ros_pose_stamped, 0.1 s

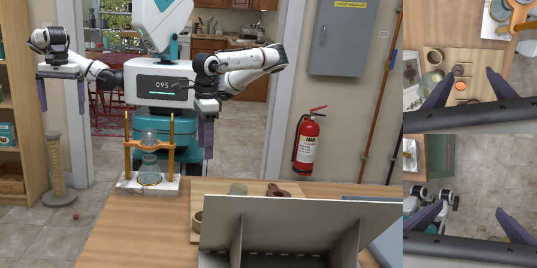R 279 -340 232, 0 0 -100, 0 -100 0, 128. L 475 190 200, -2 5 -100, -96 -28 0, 78. Base. Camera 1418 216 608, -93 -4 -36, -6 100 5
right_pose: {position: {x: 0.2795, y: -0.3405, z: 0.2319}, orientation: {x: -1.000, y: 0.001, z: 0.000, w: 0.001}}
right_gripper: {position: 0.1280}
left_pose: {position: {x: 0.4753, y: 0.1903, z: 0.2005}, orientation: {x: -0.798, y: 0.602, z: 0.021, w: 0.013}}
left_gripper: {position: 0.0778}
base: {forward: 0.0000, left: 0.0000, turn_left: 0.000}

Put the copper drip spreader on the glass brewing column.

right_pose: {position: {x: 0.2795, y: -0.3405, z: 0.2321}, orientation: {x: -1.000, y: 0.001, z: 0.000, w: 0.000}}
left_pose: {position: {x: 0.4787, y: 0.2345, z: 0.1735}, orientation: {x: -0.819, y: 0.574, z: 0.013, w: 0.009}}
base: {forward: -0.0001, left: 0.0000, turn_left: 0.000}
